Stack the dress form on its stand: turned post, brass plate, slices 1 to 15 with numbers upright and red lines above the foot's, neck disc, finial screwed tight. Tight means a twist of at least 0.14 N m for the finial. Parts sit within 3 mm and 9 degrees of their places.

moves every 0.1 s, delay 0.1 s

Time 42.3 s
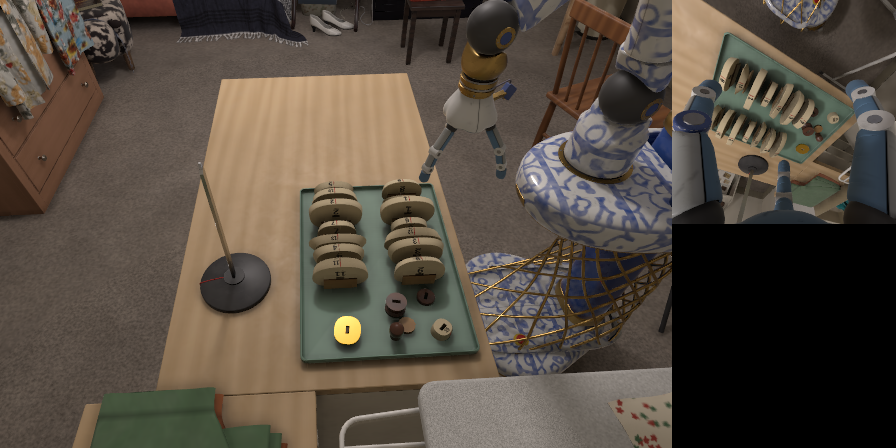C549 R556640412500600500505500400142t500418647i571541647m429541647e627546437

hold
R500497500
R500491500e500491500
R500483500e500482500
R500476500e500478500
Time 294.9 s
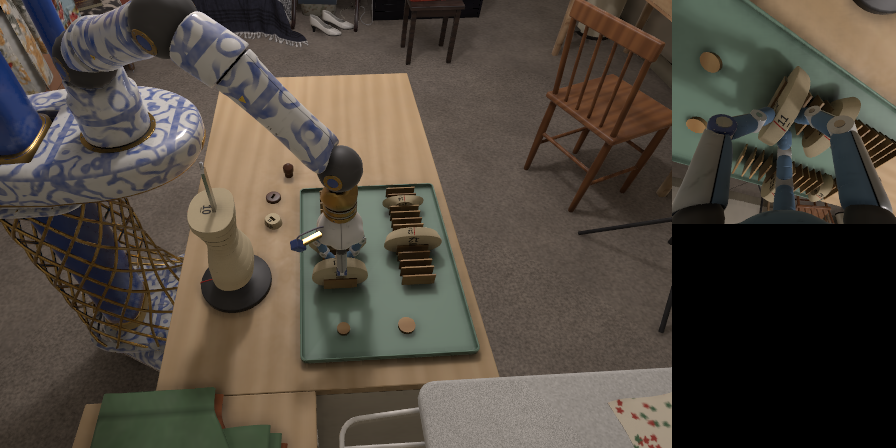C549 R499683383500600501495499600015t500481646i511509644m489509644e438572406

R499497500t500530481i471480474m529481474
R499493500t500530481i478481480m522481480
R499483500501501501500t500528483i476481477m524482478
R499472501501503501500
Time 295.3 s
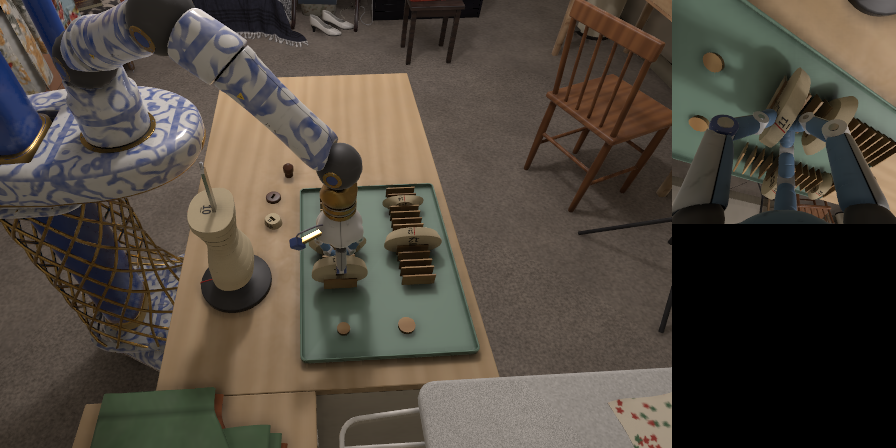C549 R499678382499600501496499600007t500483645i505507642m494508642e437570406

R496462502503508502500
R492454503506516505500t500527484i477482478m522483479
R488451503508523508500
R486451504510528510500t500526484i478483479m521483480
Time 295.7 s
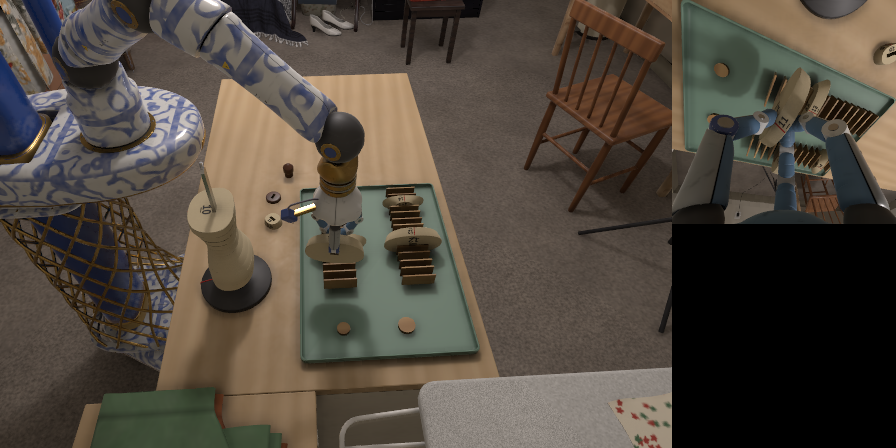C549 R496661384494599508518493598008t500483645i505508642m494508642e433562408

R484452504511530510500t500526485i478483480m521483481
R484453504511531511500
R483455504511531512500
R483456503511531512500t500525485
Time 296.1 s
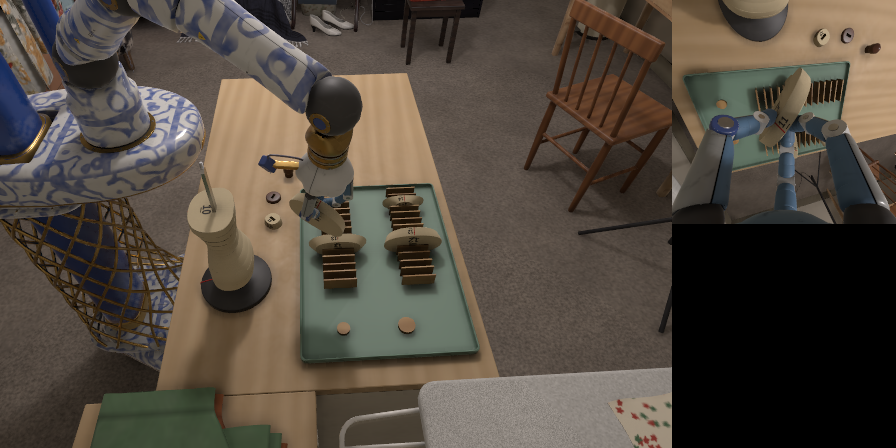C549 R488638386488595530566485574008t500483645i505508642m494508642e429557408

R482458503511530512500i479483481m520484482
R482460503511530513500
R482463502512531513500
R482465502512530513500
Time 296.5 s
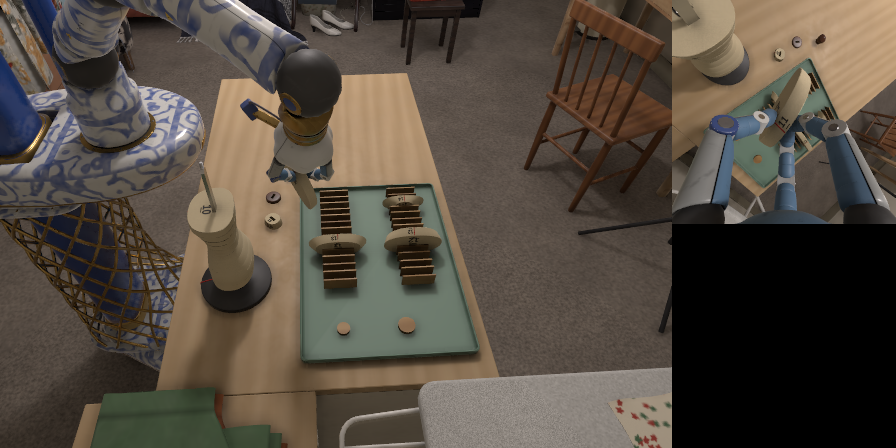C549 R480621388490586549594491534008t500483645i505508642m494508642e424554407

R480468501512530513500
R480471501513530513500t500524486i480484482
R480474500514529513500
R479476500514529513500
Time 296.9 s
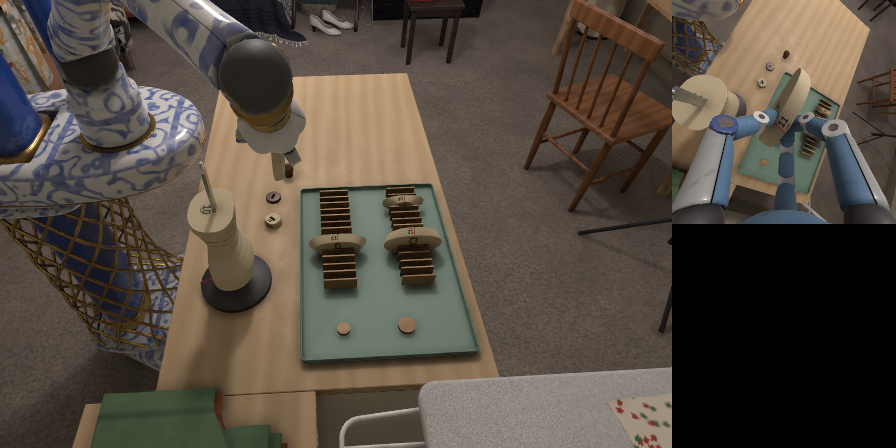C549 R472608389501575566599508490008t500483645i505508642m494508642e417549406

R479479500514529513500
R478482499515529512500
R477485498516528512500
R477488498516527512500
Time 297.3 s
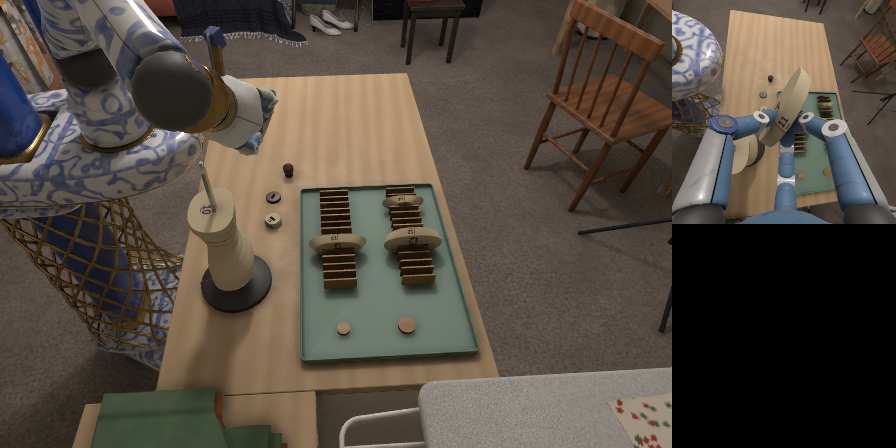C549 R463600389520561577583532454008t500483645i505508642m494508642e407544407

R477492498516528511500
R476494498517528511500
R475496497518527510500
R476499497518526509500
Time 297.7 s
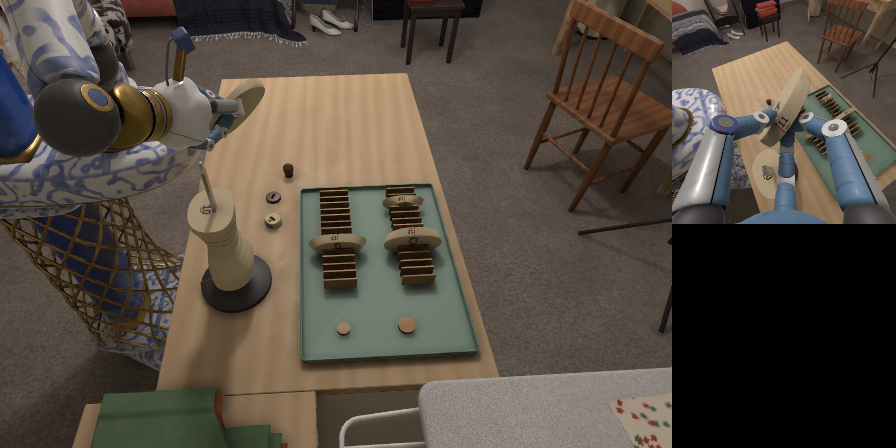C549 R453598388545546577552557436008t500483645i505508642m494508642e398538410

R475502497519526508500
R474505497520526507500
R474507496520526506500
R474509496521525505500m519484483
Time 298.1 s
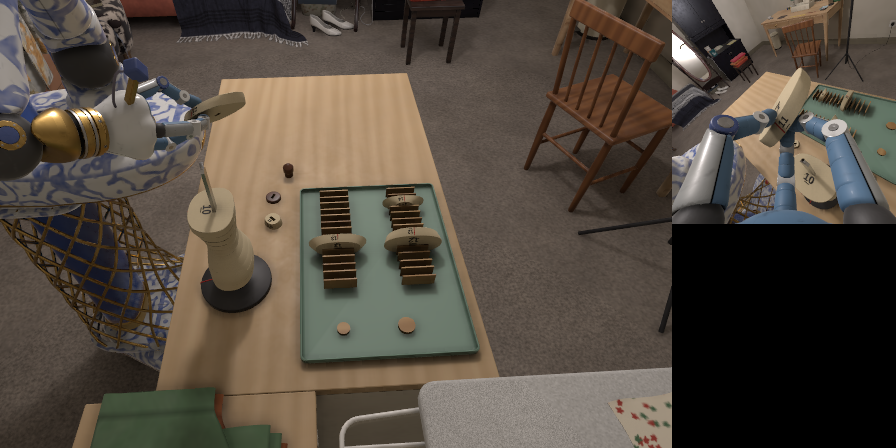C549 R443600387570529565520580443008t500483645i505508642m494508642e391535412

R473511496521525504500
R473512496521525503500
R473514496522524501500
R473516496522524499500
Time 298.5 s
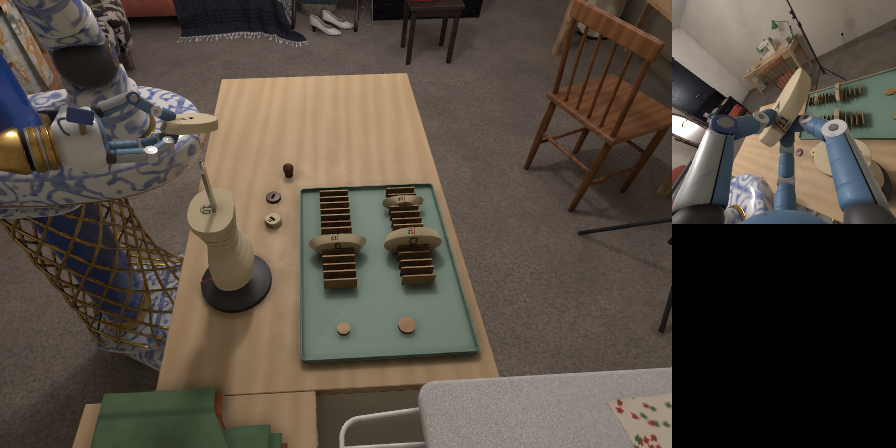C549 R433604385588515544501594465008t500483645i505508642m494508642e385535412

R475516496521524498500
R478516496520522497500
R489515498517518497500
R506512499512512498500
